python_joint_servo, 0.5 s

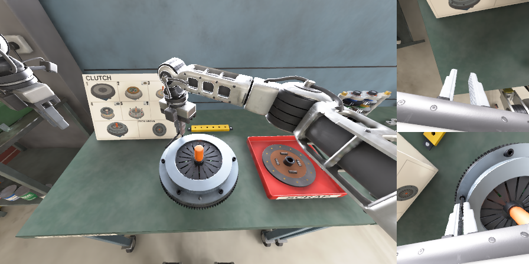R joints 83 -2 -83 66 -99 94 99, 473 67 151, 0 0 -100, -52 -86 0, 5. L joints 85 73 -71 95 -90 105 1, 419 419 233, 0 0 -100, -34 -94 1, 24. Torso joints 469. Base. Head 0 45. Camera 121 0 494, 71 0 -71, 0 -100 0
right.servo_j([1.456, -0.035, -1.442, 1.158, -1.728, 1.644, 1.721])
right.gripper.move(0.005)
left.servo_j([1.478, 1.282, -1.232, 1.656, -1.570, 1.825, 0.019])
left.gripper.move(0.024)
torso.move(0.469)
base.move(0.000, 0.000, 0.000)
head.move(0.001, 0.786)

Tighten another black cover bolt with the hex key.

right.servo_j([1.483, -0.007, -1.485, 1.182, -1.681, 1.615, 0.554])
right.gripper.move(0.000)
